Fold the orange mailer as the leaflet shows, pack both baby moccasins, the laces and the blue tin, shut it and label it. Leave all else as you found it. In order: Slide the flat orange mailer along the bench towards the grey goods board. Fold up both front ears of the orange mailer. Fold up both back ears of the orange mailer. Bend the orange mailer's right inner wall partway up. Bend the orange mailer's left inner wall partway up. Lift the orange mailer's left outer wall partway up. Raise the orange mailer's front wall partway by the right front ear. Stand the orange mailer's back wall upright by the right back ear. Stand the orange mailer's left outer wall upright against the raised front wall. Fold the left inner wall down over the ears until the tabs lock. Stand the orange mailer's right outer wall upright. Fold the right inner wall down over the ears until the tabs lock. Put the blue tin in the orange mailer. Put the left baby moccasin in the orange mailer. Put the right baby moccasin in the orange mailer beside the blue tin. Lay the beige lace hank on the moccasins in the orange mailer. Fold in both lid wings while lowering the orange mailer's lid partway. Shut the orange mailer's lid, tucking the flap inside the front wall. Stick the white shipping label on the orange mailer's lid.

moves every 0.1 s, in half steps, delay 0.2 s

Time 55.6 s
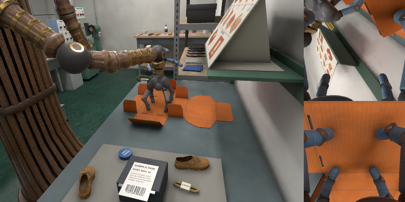C526 R504617485500600500587499550111t500434678i566500679m500564679r434500679e430533413 L517580541538519410493598518191t500605679i605500679m500395679r395500679e392573567

L514532549t500499500e521486539
L510540537500504500500
L507546530501508502500
Rm500501500 L505534514501508502500
L502514503
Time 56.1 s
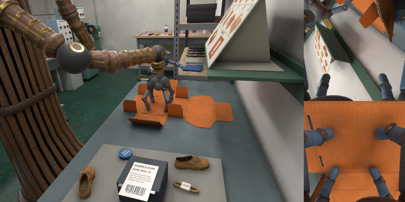C526 R504617485500600500587500550111t500434678i566500679m500565679r434500679e430533412 L520588554536518408494598517190t500604679i605500679m500395679r395500679e399569577

R498530497500500500500r497506501
hold
Rm500501500
L500500500
Rm500502500
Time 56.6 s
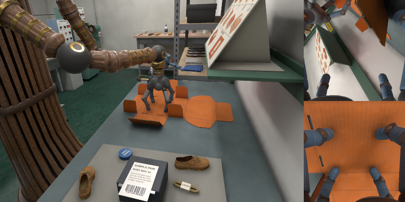C526 R504617485500600500587500550111t500434678i566500679m500565679r434500679e430533413 L521591556533519408494598517190t500604679i605500679m500395679r395500679e402567580

L502502499
Ri501506502
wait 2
L497510492
L495518479
Rm500502501 L490514455
